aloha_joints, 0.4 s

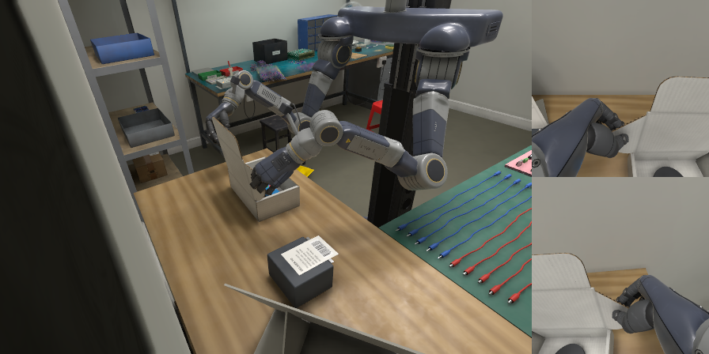R joints 4 36 13 95 20 -87 26, 600 -202 176, 21 60 -77, 93 -36 -4, 0, tips 16 41 124, 21 53 125, 6 52 125, -12 50 122, -27 50 109. L joints 30 50 -47 85 44 -68 51, 627 92 176, 9 -63 -77, -98 -19 4, 0, tips 16 -39 123, 21 -51 126, 5 -51 125, -12 -50 122, -28 -49 109. Torso joints 540. Base. Camera 956 724 637, -41 -74 -54, -84 53 -7
[0.526, 0.875, -0.820, 1.487, 0.761, -1.183, 0.884, 0.00, 0.016, -0.039, 0.123, 0.021, -0.051, 0.126, 0.005, -0.051, 0.125, -0.012, -0.050, 0.122, -0.028, -0.049, 0.109, 0.069, 0.624, 0.222, 1.653, 0.357, -1.520, 0.446, 0.00, 0.016, 0.041, 0.124, 0.021, 0.053, 0.125, 0.006, 0.052, 0.125, -0.012, 0.050, 0.122, -0.027, 0.050, 0.109, 0.540, 0.000, 0.000, 0.000]

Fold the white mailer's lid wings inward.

[0.467, 0.808, -0.872, 1.656, 0.371, -1.306, 1.333, 0.00, 0.020, -0.079, 0.100, 0.018, -0.025, 0.112, 0.005, -0.039, 0.119, -0.011, -0.043, 0.119, -0.027, -0.049, 0.109, -0.061, 0.528, 0.183, 1.817, 0.047, -1.471, 0.802, 0.00, 0.021, 0.081, 0.098, 0.019, 0.028, 0.112, 0.005, 0.041, 0.119, -0.011, 0.043, 0.119, -0.027, 0.050, 0.109, 0.541, 0.000, 0.000, 0.000]
